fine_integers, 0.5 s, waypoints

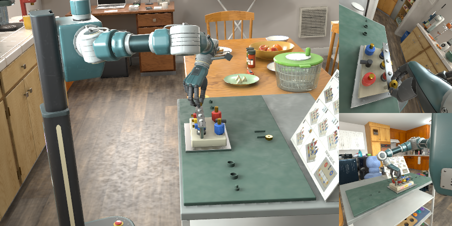R 426 -222 919, 1 0 -100, -81 -58 0, 17, tips 15 29 124, 23 61 125, 6 61 125, -10 43 56, -22 42 51. Base. Camera -216 -1800 1548, 29 88 -36, 94 -33 -5
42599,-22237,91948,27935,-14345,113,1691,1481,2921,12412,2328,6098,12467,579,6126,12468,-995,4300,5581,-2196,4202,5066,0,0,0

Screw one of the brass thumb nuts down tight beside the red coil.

42582,-22244,91852,16565,-26702,36,99,1703,5155,11700,2215,5270,12196,532,4823,11836,-1026,4234,5608,-2138,4161,5072,-3,-3,0
